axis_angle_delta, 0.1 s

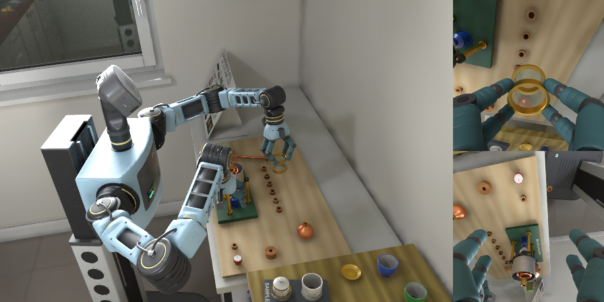R 349 -65 259, -3 34 -94, -100 -9 0, 99, tips 19 -58 131, 19 57 131, -19 58 131, -19 -58 131. L 510 218 206, 10 -15 -98, 87 49 1, 35, tips 19 25 130, 19 -26 130, -19 -25 130, -19 25 131. Base. Camera 521 -1026 1110, -13 81 -57, 99 10 -8

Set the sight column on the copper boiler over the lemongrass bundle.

right position: 0.0 0.0 0.0; rotation: -0.83 -0.53 -0.17 0.1; gripper: 9.9; thumb: 0.0 0.1 0.0; index: 0.0 0.0 0.0; middle: 0.0 -0.1 0.0; ring: 0.0 0.1 0.0
left position: -5.4 2.5 2.3; rotation: 0.02 0.05 -1.00 13.0; gripper: 2.0; thumb: 0.0 -0.8 -0.2; index: 0.0 1.3 -0.3; middle: 0.0 1.2 -0.3; ring: 0.0 -1.2 -0.3
base: 0.0 0.0 0.0
